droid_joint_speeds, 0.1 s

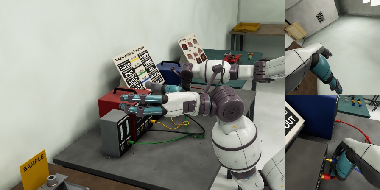R joints 40 62 -20 68 41 -79 117, 656 -813 36, 43 15 -89, -41 -85 -34, 2, tips 23 42 132, 28 72 135, 9 56 79. L joints 45 -3 20 133 -2 -66 80, 692 376 548, 95 -31 10, -31 -95 -2, 119, tips 21 14 152, 30 -130 154, 6 -130 154. Torso joints 537. Base. Camera 531 1241 881, 16 -92 -36, -99 -16 -4

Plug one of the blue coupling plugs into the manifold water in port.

[-0.11, 0.12, -0.03, 0.15, 0.11, 0.02, 0.11, 1.00, 0.000, 0.000, 0.000, 0.002, -0.010, 0.000, 0.000, 0.000, 0.000, 0.02, 0.01, 0.00, 0.02, 0.01, -0.02, 0.00, 0.00, 0.000, 0.000, 0.000, 0.000, 0.000, 0.000, 0.000, 0.000, 0.000, -0.004, 0.000, 0.000, 0.00]
